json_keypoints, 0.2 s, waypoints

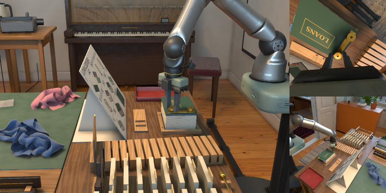R 521 292 100, 0 0 -100, -61 79 0, 32. Base. Camera 689 1434 575, -5 -93 -35, -100 6 1
{"arm": {"points": [520.8, 291.7, 220.4, 537.2, 270.9, 100.5, 505.2, 312.3, 100.4]}, "base": [0.0, 0.0, 0.000]}

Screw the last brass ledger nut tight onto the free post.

{"arm": {"points": [520.9, 291.7, 220.6, 547.5, 291.2, 100.7, 495.2, 292.7, 100.5]}, "base": [0.0, 0.5, 0.000]}
